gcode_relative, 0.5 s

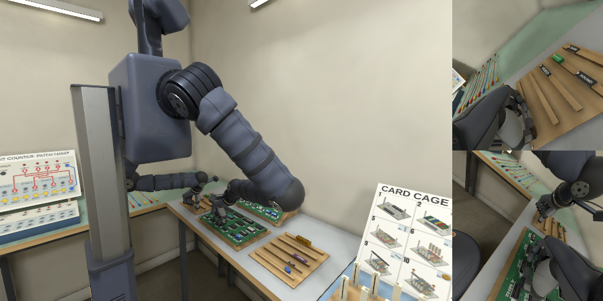R 316 33 22, 0 0 -100, 2 100 0, 3, tips 18 33 105, 19 60 107, 6 43 72, -10 40 64, -21 39 58. L 314 260 7, 0 0 -100, 2 -100 0, 6, tips 18 -31 107, 18 -60 108, 6 -43 74, -10 -40 66, -22 -39 59. Base. Camera -169 -650 506, 60 78 -18, 79 -61 0

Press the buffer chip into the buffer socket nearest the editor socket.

T1 G91 G1 X0.8 Y-1.7 Z-11.8 A0.0 B0.0 C0.0 S0.5
T1 M100 (thumb) 0.0 3.8 0.0
T1 M100 (index) 0.0 -3.7 0.1
T2 G91 G1 X0.4 Y-0.1 Z14.2 A0.0 B0.0 C0.0 S0.0
T2 M100 (thumb) 0.1 -4.2 -2.1
T2 M100 (index) 0.6 4.2 -1.8
T2 M100 (middle) 0.0 -0.1 -3.7
T2 M100 (ring) 0.1 0.0 -4.0
T2 M100 (little) 1.2 -0.5 -2.6
